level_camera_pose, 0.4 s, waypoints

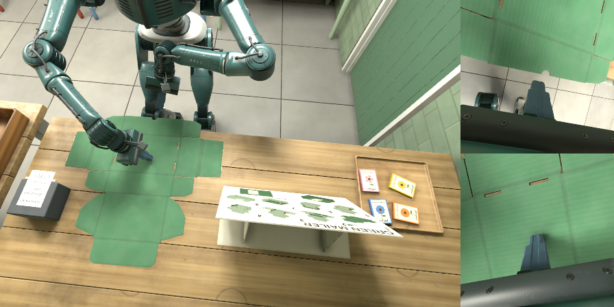R -280 811 342, 35 94 3, -5 5 -100, 0. L -248 771 540, -26 91 -32, -96 -25 7, 0. Base. Camera 829, 2 91 40, 100 -2 0
R430703335535594503495505400000 L438693385474591468404475507000 B500500500

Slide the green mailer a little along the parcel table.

R430704339534594506497508400000 L438692387474591468404475507000
